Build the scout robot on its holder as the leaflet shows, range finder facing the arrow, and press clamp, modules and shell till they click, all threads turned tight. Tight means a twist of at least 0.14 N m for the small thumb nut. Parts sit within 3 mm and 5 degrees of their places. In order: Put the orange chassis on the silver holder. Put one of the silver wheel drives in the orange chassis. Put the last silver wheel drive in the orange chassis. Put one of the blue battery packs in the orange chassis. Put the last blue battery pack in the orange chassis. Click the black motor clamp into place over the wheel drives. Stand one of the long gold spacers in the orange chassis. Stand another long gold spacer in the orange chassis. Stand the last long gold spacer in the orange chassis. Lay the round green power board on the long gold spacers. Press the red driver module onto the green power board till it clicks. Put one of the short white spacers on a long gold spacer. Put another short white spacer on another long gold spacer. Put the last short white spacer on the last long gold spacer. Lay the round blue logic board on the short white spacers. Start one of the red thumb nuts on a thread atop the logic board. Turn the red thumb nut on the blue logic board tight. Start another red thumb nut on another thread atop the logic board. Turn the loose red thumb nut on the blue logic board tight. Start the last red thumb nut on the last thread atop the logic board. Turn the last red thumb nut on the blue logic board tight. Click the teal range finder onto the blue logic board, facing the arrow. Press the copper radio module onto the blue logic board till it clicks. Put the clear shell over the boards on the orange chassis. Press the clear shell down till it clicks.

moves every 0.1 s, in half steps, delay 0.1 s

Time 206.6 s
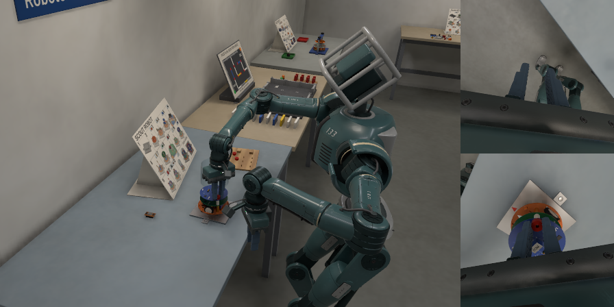C528 R497715573499600498407499462017e534646639 L523698488500600500477500597027e585649445

R502500501498608499500e501486496
R502500501498606499500
R502500501499608497500
R502500501499608497500
R502502501499608497500
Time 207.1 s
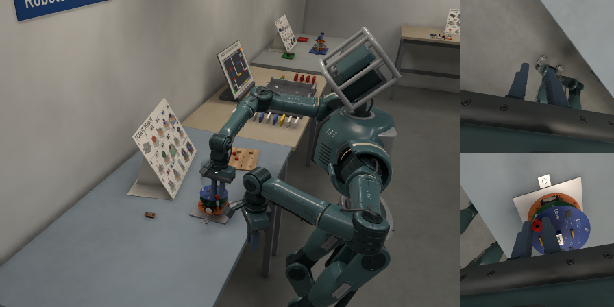C528 R497715573499600498417500556017e535643638 L523698488500600500477500597027e585649445

R502502501498608496500
R502500501498608496500e502484494
R500500500498608496500
R501500498499610497500
R501500498498610499500
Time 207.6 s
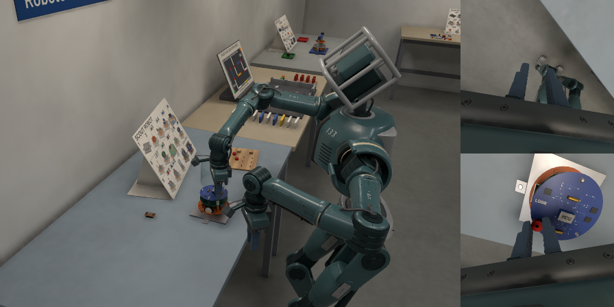C528 R497716573500600498499502600017e535639637 L523698489500600500477500597027e585649445

R503500499498610499500
R503500499499608497500
R500500500498602496500
R500500500499568497500
R499500502500528500500
